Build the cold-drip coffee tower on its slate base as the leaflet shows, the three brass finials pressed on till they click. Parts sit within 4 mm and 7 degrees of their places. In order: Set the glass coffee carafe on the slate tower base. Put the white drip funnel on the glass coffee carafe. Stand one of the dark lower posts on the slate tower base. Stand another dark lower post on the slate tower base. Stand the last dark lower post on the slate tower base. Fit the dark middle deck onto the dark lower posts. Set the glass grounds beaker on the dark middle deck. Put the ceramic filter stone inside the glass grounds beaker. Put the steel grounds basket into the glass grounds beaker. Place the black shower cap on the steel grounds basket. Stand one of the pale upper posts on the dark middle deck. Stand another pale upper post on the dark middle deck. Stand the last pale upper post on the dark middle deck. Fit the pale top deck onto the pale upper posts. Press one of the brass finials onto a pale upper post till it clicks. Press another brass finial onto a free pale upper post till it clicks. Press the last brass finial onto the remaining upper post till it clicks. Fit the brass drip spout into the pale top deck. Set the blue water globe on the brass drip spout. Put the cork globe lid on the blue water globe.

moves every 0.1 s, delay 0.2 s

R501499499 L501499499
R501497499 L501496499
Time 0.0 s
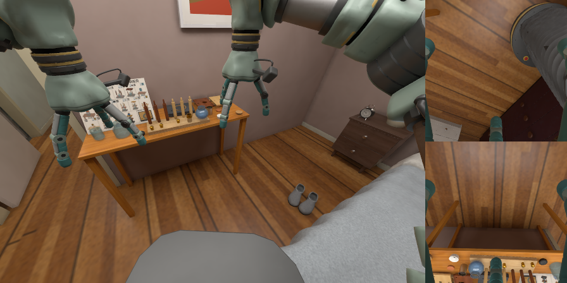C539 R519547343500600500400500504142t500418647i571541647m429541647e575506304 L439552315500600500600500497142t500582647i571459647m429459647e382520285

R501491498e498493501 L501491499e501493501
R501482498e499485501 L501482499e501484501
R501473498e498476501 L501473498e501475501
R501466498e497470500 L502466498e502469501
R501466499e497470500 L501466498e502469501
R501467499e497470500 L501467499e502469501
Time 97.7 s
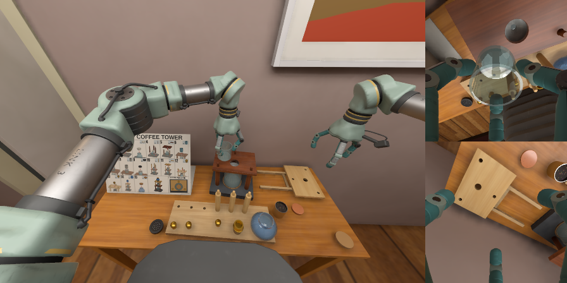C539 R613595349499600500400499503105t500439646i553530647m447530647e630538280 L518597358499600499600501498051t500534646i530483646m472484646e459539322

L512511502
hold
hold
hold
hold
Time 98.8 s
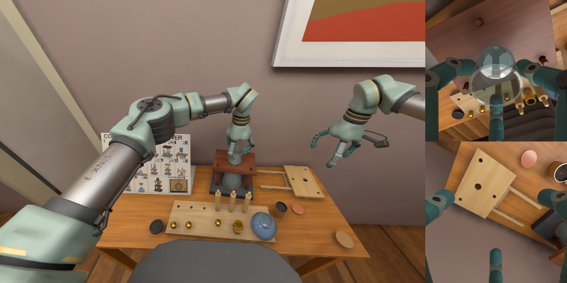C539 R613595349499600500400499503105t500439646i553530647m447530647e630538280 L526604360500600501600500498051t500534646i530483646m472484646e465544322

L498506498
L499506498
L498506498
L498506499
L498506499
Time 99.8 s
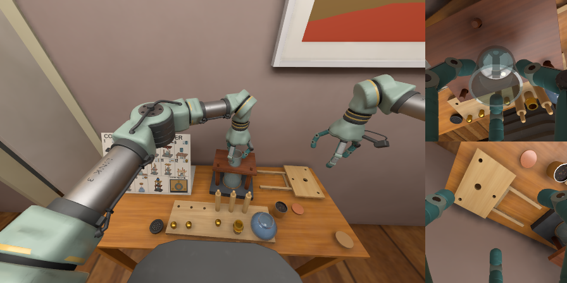C539 R613595349499600500400499503105t500439646i553530647m447530647e630538280 L526609360501600501600499498051t500534646i530482646m472484646e465547323

hold
hold
hold
R497502496t500507500i493497500m506497500 Lt500492498i489507497m511506497
R494512493t500512500i490494500m510495500 L498498499t500499500i499501500m501501500
R490526487i490494500m510495500 Lt500501500i501499500m499499500
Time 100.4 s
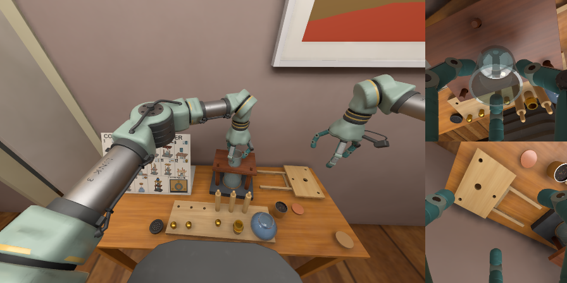C539 R613595349499600500400499503102t500441646i551529647m448529647e630538280 L526608360500600501600500498052t500534646i530482646m471484646e465546322

R485542480t500507500i490494500m510494500 L499497499t500502500i502499500m498499500
R481554475t500504500i490494500m510494500 L499493499t500503500i503498500m497498500
R478562472t500504500i491495500m509495500 L499486498t500506500i505497500m494496500
R477564471t500510500i495498500m505497500 L496477498t500506500
R477566471t500505500i497499500m503498500 L491471498m496497500
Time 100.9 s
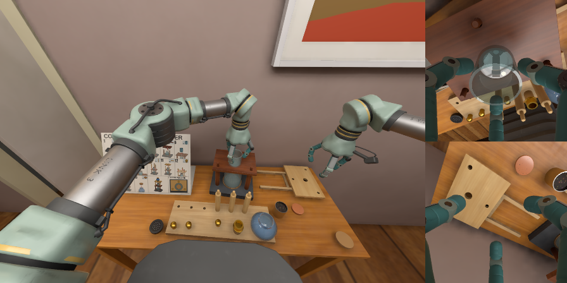C539 R608612342500600500400500502070t500453646i536520647m464521647e634547276 L526607360500600501600500498061t500539646i534480646m467481646e465545322

R478565472t500505500 L479469497i502499500
R479564473500500500500i495497499m505497499 L461472496
R482560476t500510498i486492496m514492496 L445478495
R485553480t500502500i501500500m500501500 L433485494
R489542486m496503501 L428491493
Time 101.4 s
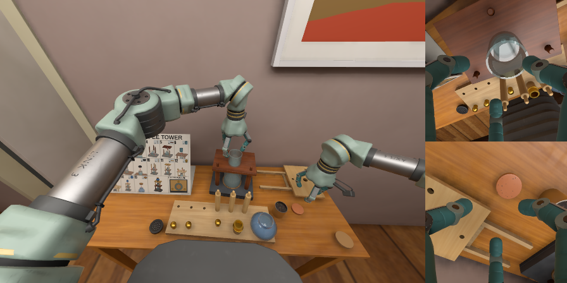C539 R599639331500600500400500503053t500463646i528517646m471516646e635560274 L516596360500600501600500498069t500543646i537478646m464479646e454538323

R493529491i507504502 L426495493499500500500m499500500
R496518495 L426497493
Rt500499500 L427498493
L427499493
L426500494
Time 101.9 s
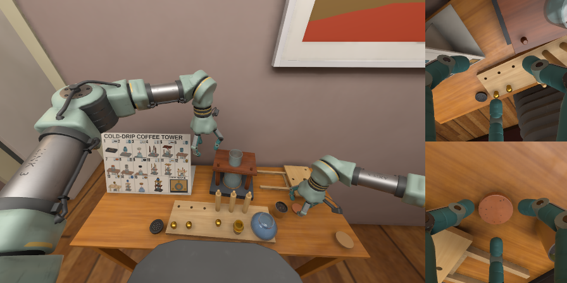C539 R597652327500600500400500502059t500463646i532519647m468519647e635565274 L490594358501600501600499498069t500543646i537478646m463479646e432535321

L426500494
L426499494
L428499493
L430499494
L435500494
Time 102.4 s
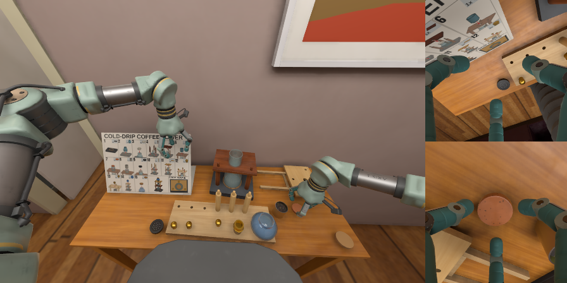C539 R597652327500600500400500502059t500462646i532519647m468519647e635566274 L458594355501600501600499498070t500543646i537478646m463479646e403535310

L444500495
L456500496
R500499499 L470500497
L481499498
hold
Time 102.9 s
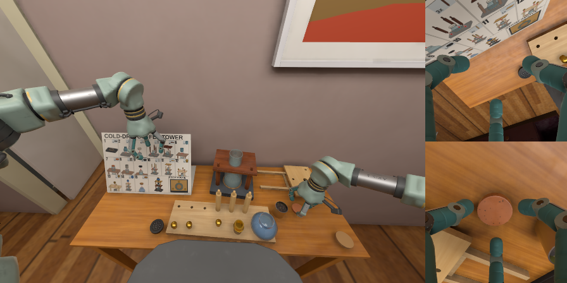C539 R597652328500600500400500502059t500462646i532519647m468519647e636566274 L438595354501600500600499498070t500543646i537478646m463479646e390536301

hold
L499499498
L500499498499500500500
hold
hold
R499506500
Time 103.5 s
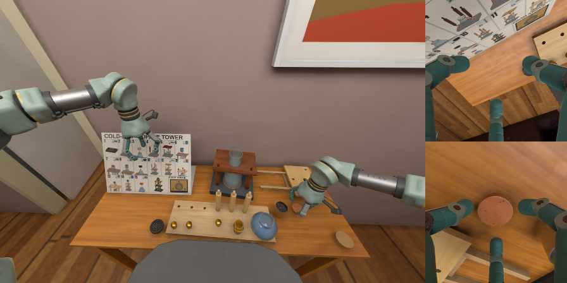C539 R597652327500600500400500502059t500462646i532519647m468519647e635566274 L434595353501600500600499498070t500543646i537478646m463479646e388536299

R499512500
R499516500
R500513500t500504500i496498500m504497500
R500509500t500511500i491495500m509494500
Rt500503500i495497499m505497499
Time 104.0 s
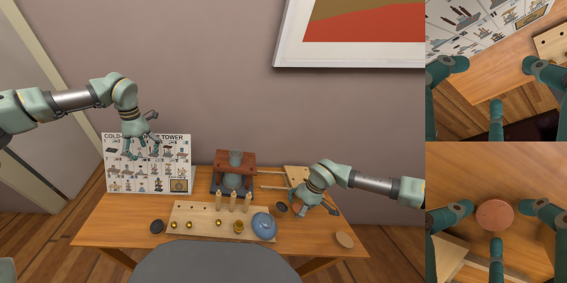C539 R597656328500600500400500503059t500462646i532519647m468519647e635568275 L434595353501600499600499498070t500543646i537478646m463479646e388536299

Rt500502500i498499500m502499500
Rt500501500i498499500m502499500
Rt500506499i494496498m507496498
Rt500509497i489494496m511494496
Rt500509497i488493496m511493496
R500499499
hold
Ri490494496m511494496
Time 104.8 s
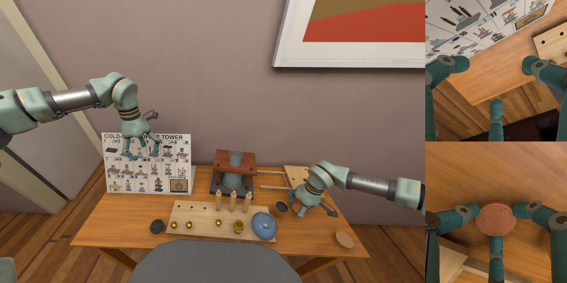C539 R597658328500600500400500503043t500470646i525515646m475514646e634569276 L434595353501600499600499498070t500543646i537478646m463479646e388536299

hold
hold
R499499500
hold
hold
R499499500
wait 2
R499493500
R498484500
R493469503
R487453507
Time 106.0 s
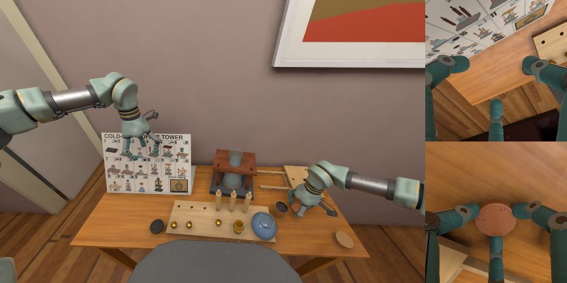C539 R597658328500600500400500502043t500470646i525515646m475514646e634569276 L434595353501600499600499498070t500543646i537478646m463479646e388536299

R477443513
R467441518
R459444521
R454448523
R451449523
